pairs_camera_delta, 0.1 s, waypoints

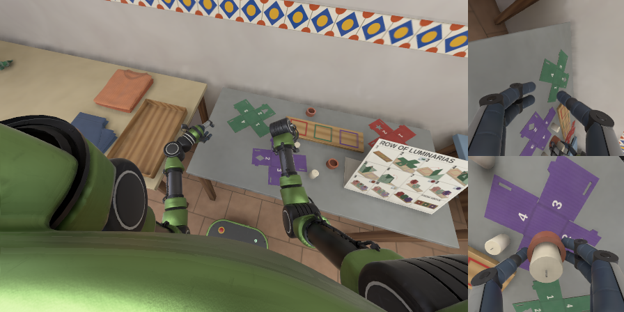R 252 -36 913, 0 44 90, -90 38 -19, 48, tips 0 -33 145, 12 32 147, -12 32 146. L -121 -131 885, 41 -29 86, 45 -76 -47, 33, tips 0 26 146, 12 -24 146, -12 -24 146. Base. Camera 908, 0 -44 -90

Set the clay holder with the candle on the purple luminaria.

R: position x=+6 y=+29 z=+34 rotation rx=+0.0 ry=-0.3 rz=-0.6 grip=-15 thumb thumb_x=+0 thumb_y=+10 thumb_z=-2 index index_x=+0 index_y=-7 index_z=-1 middle middle_x=+0 middle_y=-9 middle_z=-2 | L: position x=+0 y=+0 z=+0 grip=-1 thumb thumb_x=+0 thumb_y=+0 thumb_z=-1 index index_x=+0 index_y=+0 index_z=+0 middle middle_x=+0 middle_y=+0 middle_z=+0 | base forward=+0 left=+1 turn_left=+0.0
